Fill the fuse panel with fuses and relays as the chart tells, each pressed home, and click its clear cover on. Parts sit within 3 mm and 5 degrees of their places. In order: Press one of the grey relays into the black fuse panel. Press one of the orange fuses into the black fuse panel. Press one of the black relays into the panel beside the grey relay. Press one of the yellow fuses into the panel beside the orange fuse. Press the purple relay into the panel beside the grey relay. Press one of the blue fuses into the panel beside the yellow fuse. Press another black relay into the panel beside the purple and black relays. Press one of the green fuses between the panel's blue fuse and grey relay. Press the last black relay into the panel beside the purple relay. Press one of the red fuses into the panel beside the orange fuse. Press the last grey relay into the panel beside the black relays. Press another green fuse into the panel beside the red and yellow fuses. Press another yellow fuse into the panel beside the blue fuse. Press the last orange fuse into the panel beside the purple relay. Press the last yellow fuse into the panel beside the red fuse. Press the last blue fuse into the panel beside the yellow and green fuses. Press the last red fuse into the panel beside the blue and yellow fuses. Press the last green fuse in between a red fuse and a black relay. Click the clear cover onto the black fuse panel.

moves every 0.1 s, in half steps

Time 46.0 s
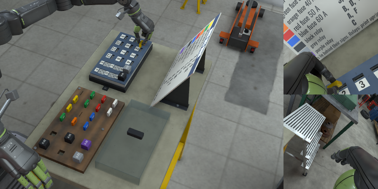C547 R442713374500600500589500455096t515488623i521606624m504606625r487607622l472604602e358709384 L518764574492600503407492535000t515466624i516447626m507455564r490458556l478458551e429733602

L497512497
L496518500
L497520501
L497520501
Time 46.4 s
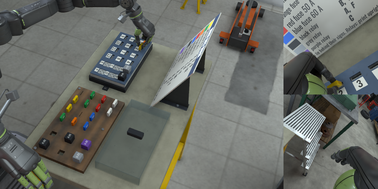C547 R442713374500600500589500455096t515488623i521606624m504606625r487607622l472604602e358709384 L518768574490599504407489535000t515466624i516447626m507455564r490458556l478458551e430734602

L498514499
L496508499
hold
hold
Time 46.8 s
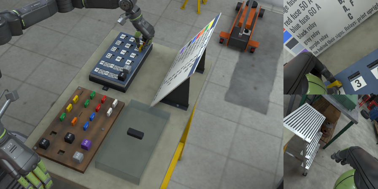C547 R442713374500600500589500455096t515488623i521606624m504606625r487607622l472604602e358709384 L518770574490599504407489535000t515466624i516447626m507455564r490458556l478458551e430735602

hold
L497504503t503485495i503515494r499499500
L497510503t504474489i505526487m500500501r499500501l501500501
L497522503t505464482i507535479
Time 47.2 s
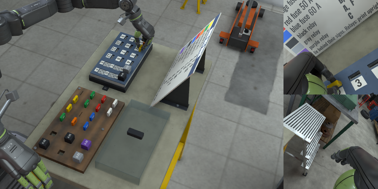C547 R442713374500600500589500455096t515488623i521606624m504606625r487607622l472604602e358709384 L518771574490599504407490535000t516465624i517447626m507455564r490457556l478458551e430735602

L496534505i507535479m500500499
L494538504m500500499r500499499l500500499
L494538504i508535478
Li508535478
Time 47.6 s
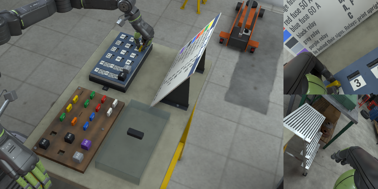C547 R441713374500600500589500455096t515488623i521606624m504606625r487607622l472604602e358709384 L518772574493600503407492535000t515465624i517448625m507455563r490457556l478458551e429736603

L496536505502500505500
L496522505
L497506503
L497504503
